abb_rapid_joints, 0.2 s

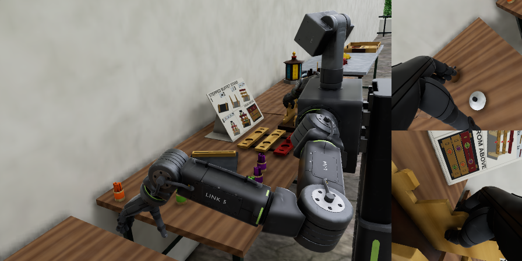R joints 46 85 -79 31 144 -26 -80, 320 -862 102, -8 -52 -85, 99 -15 1, 10, tips 12 27 105, 18 49 106, 3 50 106, -10 52 102, -23 54 92. L joints 121 106 -104 101 88 -70 -4, 400 549 251, 0 0 -100, -100 0 0, 81, tips 13 10 103, 18 -89 104, 3 -90 105, -11 -90 102, -24 -88 86. Torso joints 739. Base. Camera -9 1044 728, 43 -83 -36, -90 -42 -9
T_ROB_R: MoveAbsJ [45.6,85.1,-79.1,31.3,144.3,-26.2,-80.4], vmax, fine, tool0;
T_ROB_R: g_MoveTo 10.1;
T_ROB_R: Set_thumb [12.5,27.1,104.7];
T_ROB_R: Set_index [17.7,49.2,105.9];
T_ROB_R: Set_middle [3.4,50.4,105.7];
T_ROB_R: Set_ring [-10.5,52.4,102.4];
T_ROB_R: Set_little [-23.2,54.3,91.8];
T_ROB_L: MoveAbsJ [120.9,105.6,-103.9,101.3,87.6,-70.3,-4.1], vmax, fine, tool0;
T_ROB_L: g_MoveTo 80.6;
T_ROB_L: Set_thumb [12.7,10.3,103.3];
T_ROB_L: Set_index [17.7,-89.0,104.3];
T_ROB_L: Set_middle [3.3,-89.5,105.2];
T_ROB_L: Set_ring [-10.5,-90.1,102.1];
T_ROB_L: Set_little [-23.6,-87.9,85.7];
Set_torso [739.0];
Set_base [0.0,0.0,0.0];

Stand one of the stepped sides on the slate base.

T_ROB_R: MoveAbsJ [45.5,84.2,-78.9,29.7,145.1,-26.6,-81.5], vmax, fine, tool0;
T_ROB_R: g_MoveTo 0.0;
T_ROB_R: Set_thumb [12.5,32.1,104.7];
T_ROB_R: Set_index [17.7,42.2,105.9];
T_ROB_R: Set_middle [3.4,44.4,105.7];
T_ROB_R: Set_ring [-10.5,46.4,102.4];
T_ROB_R: Set_little [-23.2,49.3,91.8];
T_ROB_L: MoveAbsJ [120.9,105.6,-103.9,101.5,87.5,-70.3,-4.0], vmax, fine, tool0;
